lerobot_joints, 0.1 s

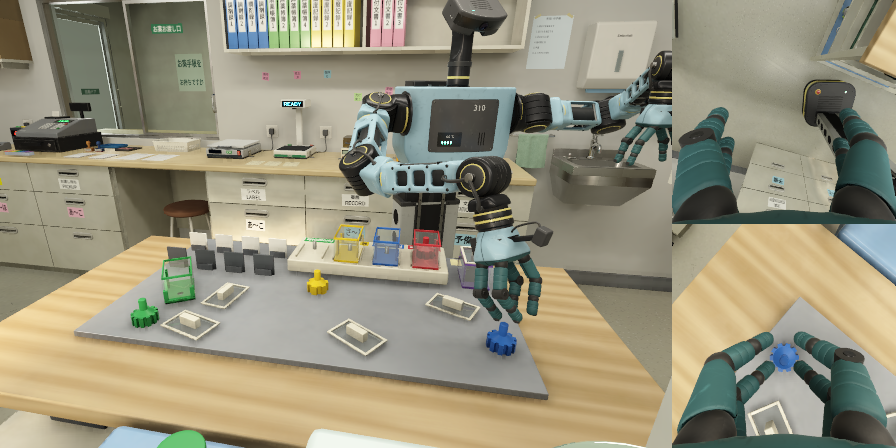R joints 62 23 -53 67 51 -76 100, 667 -149 943, 39 15 -91, 36 -93 0, 20, tips 19 -18 131, 19 18 131, -19 19 131, -19 -18 131. L joints 117 103 -89 125 -78 116 -65, 301 421 1109, 0 0 -100, 0 -100 0, 112, tips 19 66 131, 19 -66 131, -19 -66 131, -19 66 131. Torso joints 719. Base. Camera 1158 -514 1281, -93 14 -34, 15 99 0
{"right_j1.pos": 62.2, "right_j2.pos": 23.2, "right_j3.pos": -52.6, "right_j4.pos": 66.8, "right_j5.pos": 51.4, "right_j6.pos": -76.2, "right_j7.pos": 100.5, "right_grip.pos": 18, "right_thumb_x.pos": 18.6, "right_thumb_y.pos": -18.4, "right_thumb_z.pos": 131.0, "right_index_x.pos": 18.6, "right_index_y.pos": 18.0, "right_index_z.pos": 131.5, "right_middle_x.pos": -18.6, "right_middle_y.pos": 18.8, "right_middle_z.pos": 131.2, "right_ring_x.pos": -18.6, "right_ring_y.pos": -18.4, "right_ring_z.pos": 131.1, "left_j1.pos": 117.0, "left_j2.pos": 102.7, "left_j3.pos": -88.8, "left_j4.pos": 125.2, "left_j5.pos": -78.2, "left_j6.pos": 115.8, "left_j7.pos": -64.7, "left_grip.pos": 100, "left_thumb_x.pos": 18.6, "left_thumb_y.pos": 66.1, "left_thumb_z.pos": 131.0, "left_index_x.pos": 18.6, "left_index_y.pos": -66.1, "left_index_z.pos": 131.0, "left_middle_x.pos": -18.6, "left_middle_y.pos": -66.1, "left_middle_z.pos": 131.0, "left_ring_x.pos": -18.6, "left_ring_y.pos": 66.1, "left_ring_z.pos": 131.0, "t1.pos": 719.4, "forward.pos": 0.0, "left.pos": 0.0, "turn_left.pos": 0.0}

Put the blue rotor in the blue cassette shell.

{"right_j1.pos": 62.0, "right_j2.pos": 22.7, "right_j3.pos": -52.7, "right_j4.pos": 66.2, "right_j5.pos": 50.7, "right_j6.pos": -74.9, "right_j7.pos": 100.4, "right_grip.pos": 18, "right_thumb_x.pos": 18.6, "right_thumb_y.pos": -18.4, "right_thumb_z.pos": 131.0, "right_index_x.pos": 18.6, "right_index_y.pos": 18.1, "right_index_z.pos": 131.4, "right_middle_x.pos": -18.6, "right_middle_y.pos": 18.8, "right_middle_z.pos": 131.2, "right_ring_x.pos": -18.6, "right_ring_y.pos": -18.5, "right_ring_z.pos": 131.1, "left_j1.pos": 117.0, "left_j2.pos": 102.6, "left_j3.pos": -88.8, "left_j4.pos": 125.1, "left_j5.pos": -78.1, "left_j6.pos": 115.8, "left_j7.pos": -64.7, "left_grip.pos": 100, "left_thumb_x.pos": 18.6, "left_thumb_y.pos": 66.1, "left_thumb_z.pos": 131.0, "left_index_x.pos": 18.6, "left_index_y.pos": -66.1, "left_index_z.pos": 131.0, "left_middle_x.pos": -18.6, "left_middle_y.pos": -66.1, "left_middle_z.pos": 131.0, "left_ring_x.pos": -18.6, "left_ring_y.pos": 66.2, "left_ring_z.pos": 131.0, "t1.pos": 719.4, "forward.pos": -0.2, "left.pos": -0.1, "turn_left.pos": 0.0}
